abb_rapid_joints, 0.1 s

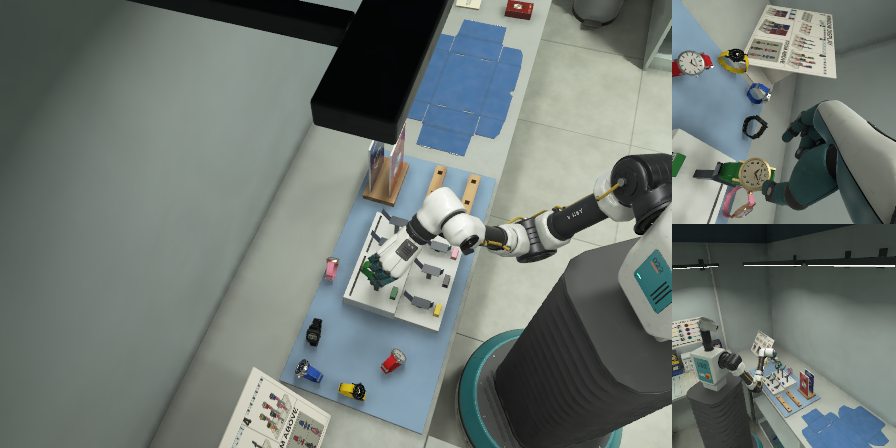R joints 17 12 122 22 -88 -44, 512 -257 220, 42 -29 -86, 69 72 9, 33, tips 15 14 124, 15 80 125, 6 43 74, -10 40 66, -21 39 60. Torso joints 450. Base. Camera 667 262 1397, -6 -49 -87, -97 24 -7
MoveAbsJ [17.3,11.8,122.3,21.5,-88.2,-44.0], vmax, fine, tool0;
g_MoveTo 33.2;
Set_thumb [15.4,13.6,124.4];
Set_index [14.8,80.4,125.2];
Set_middle [6.1,43.2,73.7];
Set_ring [-9.6,40.2,66.2];
Set_little [-21.0,38.7,59.9];
Set_torso [450.3];
Set_base [0.0,0.0,0.0];

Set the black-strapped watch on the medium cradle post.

MoveAbsJ [23.2,3.6,115.8,11.2,-89.7,-34.4], vmax, fine, tool0;
g_MoveTo 33.0;
Set_thumb [15.6,12.9,124.4];
Set_index [14.8,80.6,125.2];
Set_middle [6.2,43.8,73.1];
Set_ring [-9.7,40.0,65.7];
Set_little [-20.7,38.6,60.0];
Set_base [0.0,0.1,0.0];
